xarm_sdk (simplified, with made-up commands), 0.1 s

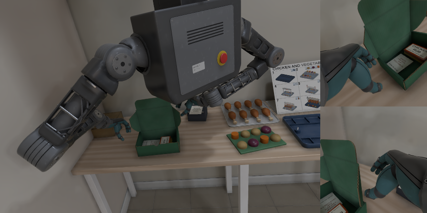R 278 -126 176, 48 50 -72, 87 -35 34, 52, tips 15 13 125, 24 80 126, 6 80 125, -10 40 66. L 383 190 128, -9 -20 -97, -59 80 -11, 53, tips 15 -13 124, 24 -81 126, 6 -80 125, -10 -40 66. Base. Camera -523 441 680, 79 -44 -42, -55 -82 -18
right.set_servo_cartesian([278.0, -125.7, 176.2, 154.6, -37.0, 83.9])
right.set_gripper_position(461)
right.move_thumb(15.3, 13.1, 124.5)
right.move_index(23.8, 80.0, 125.6)
right.move_middle(6.3, 80.3, 125.5)
right.move_ring(-10.3, 39.9, 65.9)
left.set_servo_cartesian([382.5, 190.5, 127.5, -173.5, -11.3, -145.0])
left.set_gripper_position(467)
left.move_thumb(14.8, -12.8, 124.0)
left.move_index(23.7, -80.8, 125.6)
left.move_middle(6.1, -80.4, 125.4)
left.move_ring(-9.9, -40.4, 66.0)
base.move(0.0, 0.0, 0.0)

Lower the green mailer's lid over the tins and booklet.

right.set_servo_cartesian([278.2, -125.8, 176.1, 154.7, -37.0, 83.9])
right.set_gripper_position(460)
right.move_index(23.8, 79.7, 125.7)
right.move_middle(6.3, 80.4, 125.5)
right.move_ring(-10.3, 40.0, 66.0)
left.set_servo_cartesian([400.6, 186.1, 140.1, -168.4, -16.8, -151.8])
left.set_gripper_position(471)
left.move_thumb(14.7, -12.8, 124.0)
left.move_index(23.7, -80.6, 125.6)
left.move_middle(6.1, -80.4, 125.3)
left.move_ring(-9.9, -40.4, 66.1)
base.move(0.1, 0.0, 0.0)
